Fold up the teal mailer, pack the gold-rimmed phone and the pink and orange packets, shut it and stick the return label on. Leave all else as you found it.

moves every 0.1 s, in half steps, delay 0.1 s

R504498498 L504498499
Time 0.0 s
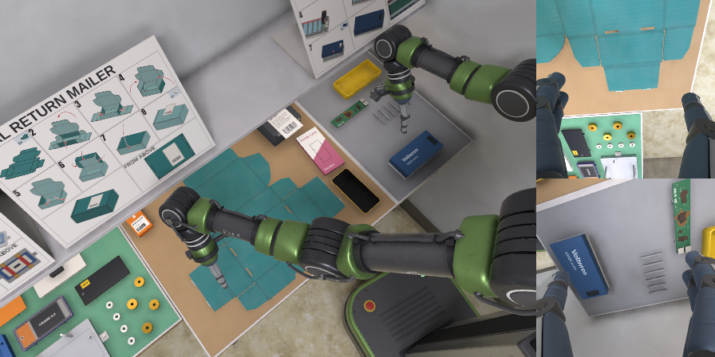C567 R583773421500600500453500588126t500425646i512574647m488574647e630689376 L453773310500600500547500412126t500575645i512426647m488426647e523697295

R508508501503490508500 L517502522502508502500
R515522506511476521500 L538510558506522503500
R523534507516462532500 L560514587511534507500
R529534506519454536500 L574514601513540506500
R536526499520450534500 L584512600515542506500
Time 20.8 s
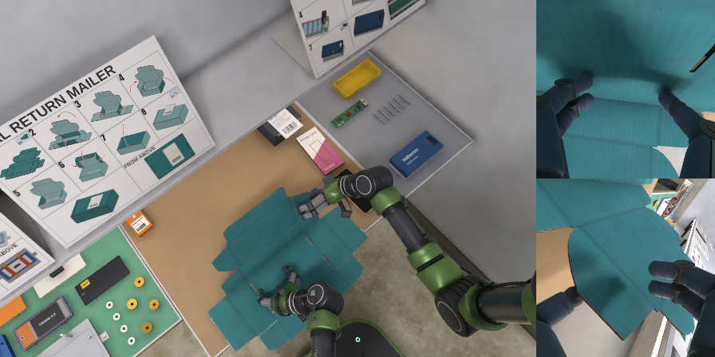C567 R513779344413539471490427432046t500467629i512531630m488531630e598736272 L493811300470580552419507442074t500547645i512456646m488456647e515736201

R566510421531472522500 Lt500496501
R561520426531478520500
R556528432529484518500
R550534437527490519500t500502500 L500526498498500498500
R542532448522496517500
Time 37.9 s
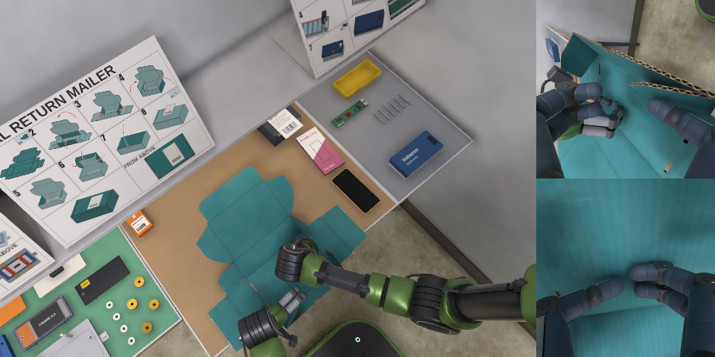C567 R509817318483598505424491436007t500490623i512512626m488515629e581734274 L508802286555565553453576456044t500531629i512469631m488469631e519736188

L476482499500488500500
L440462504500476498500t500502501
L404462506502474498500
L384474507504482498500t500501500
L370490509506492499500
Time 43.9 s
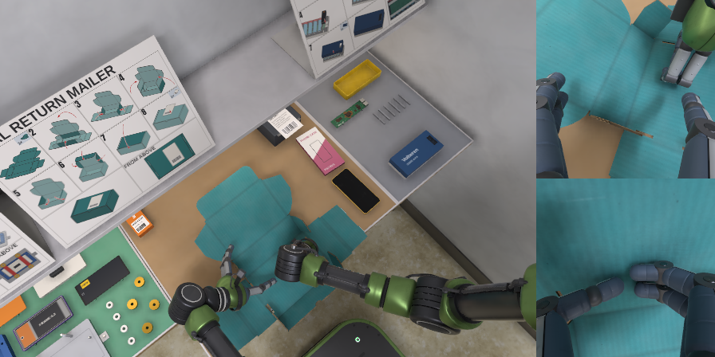C567 R509817318484599505424491436007t500490623i512512626m488516629e581734274 L477792308535562570581517444126t500575646i512426646m488426646e498733217

L507510523485470478500
L506504511
L502500504
hold
hold
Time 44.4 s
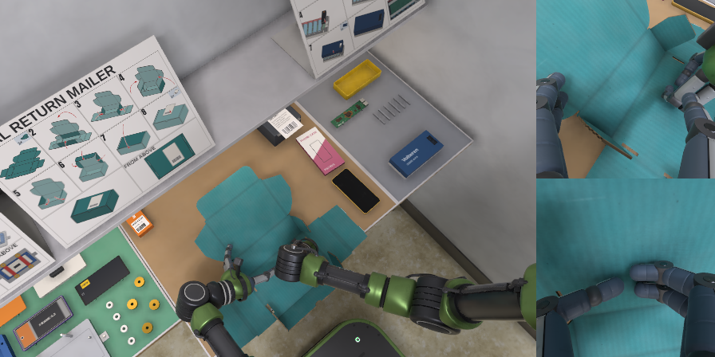C567 R509817318484599505424491436007t500490623i512512626m488516629e581734274 L478795314530565570593496464126t500575646i512426646m488426646e498733218

hold
hold
L502500502
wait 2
L517516490502500500500
L529528478506500497500
L538522465517500492500
L535502461528500484500
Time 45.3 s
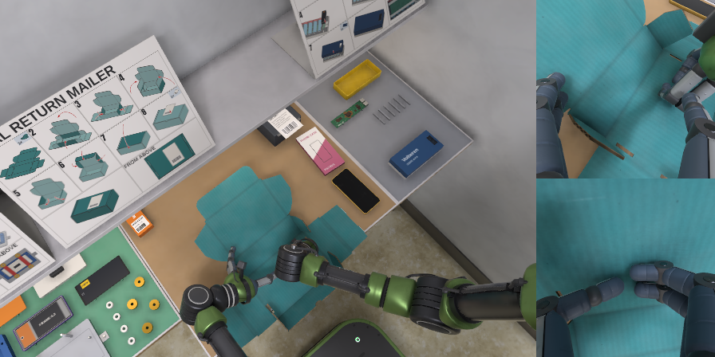C567 R509817318484599505424491436007t500490623i512512626m488516629e582734274 L481797312531563571593496464126t500575646i512426646m488426646e499733217

L531486460536500481500
L531484460540498479500
L531488460541498476500
R508508499 L529494460541498476500m500502501
R508474501 L529500458539498477500
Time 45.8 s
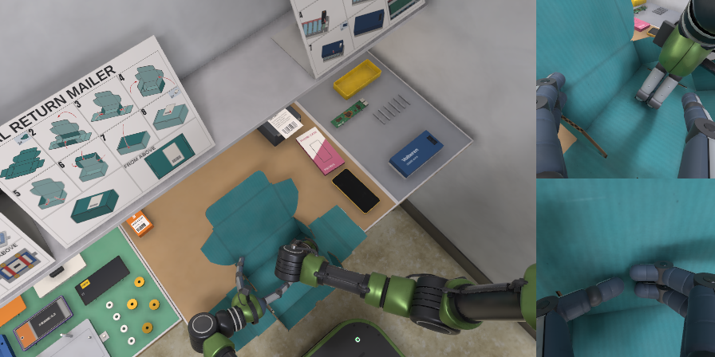C567 R509817318483598505424491436007t500490623i512512626m488516629e581734274 L488794304537537585592493463126t500575646i512426646m488424646e504735209

R508434499498500500500 L529504458537498477500m500503501
R511406493491500505500t500493504i500504502m500502500 L531510458530500480500
R516400484483498510500t500496501i500503500m500503500 L529516462522500483500m500503501
R525416475474498515500t500496500i500503500m500504500 L523516473
R528430468466498519500t500497500 L512512486505500491500
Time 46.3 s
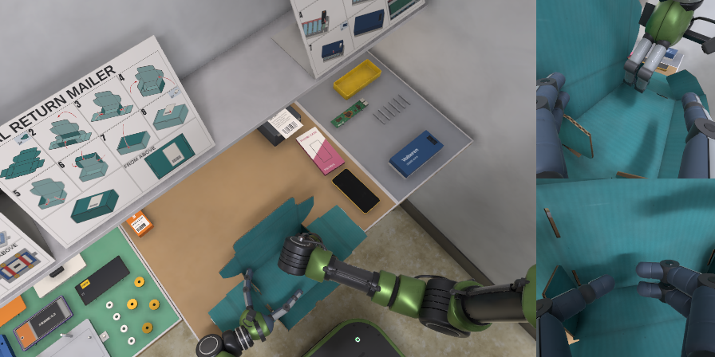C567 R511803316480598499425484436022t500480629i512519630m488519630e587735273 L493795296539511591592491461126t500575646i512426646m488428647e505736207

R530440466462498521500 Lm500499500
R534446463463496523500i500501500 Lm500498500
R545458462465498525500
R561472458467500526500 Lm500497499
R577488454470502530500
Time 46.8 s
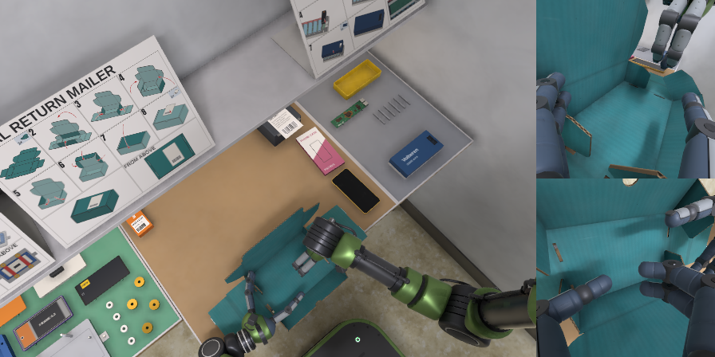C567 R517791309467591476430459442027t500477629i512521630m488521630e598736269 L494795295539508592592491461126t500575646i512426646m488429648e504735207

R587498452472502532500 Lm500496498
R593504452472504534500
R589506454474504534500 Lm500496498
R562504466 Lm500496498
R530502482492502513500 Lm500496498
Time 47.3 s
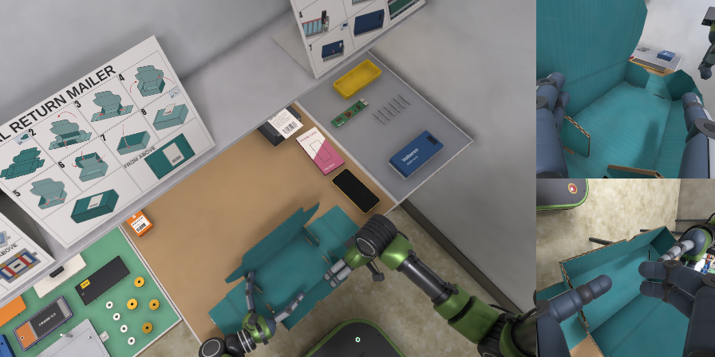C567 R534790299447574459441433455027t500477629i512521630m488522630e615734253 L494795295539508592592491461126t500575646i512426646m488427647e504735207

Lm500496498
R500500500498500500500
hold
R500500500
R498502502
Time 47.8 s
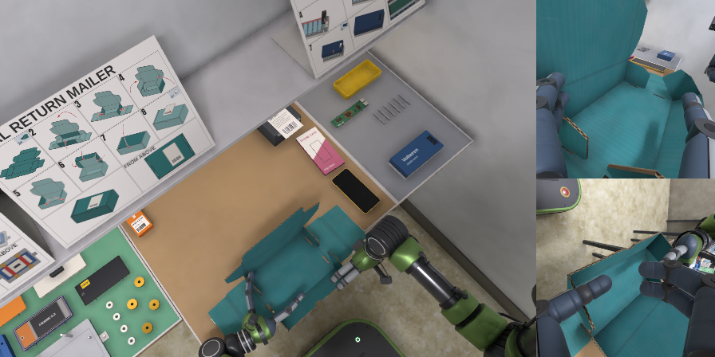C567 R538790297443569456445428458027t500477629i512521630m488522630e617733249 L494795295539508592592491461126t500575646i512426646m488427647e505735207

R488512514 Lm500495498
R475522527
R467522539
R463514543
R463506545
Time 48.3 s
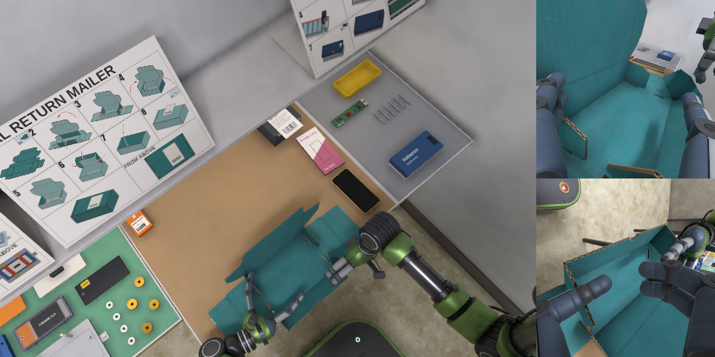C567 R534793301443569456445428458027t500477629i512521630m488522630e614735253 L494795295539508592592491461126t500575646i512426646m488426646e505736207

R465502543
R463506541t500499501
R463510539 L502506500498502496500
R462516537 L501512494501510506500
R466520535t500499501 L501518490506518515500m500496499
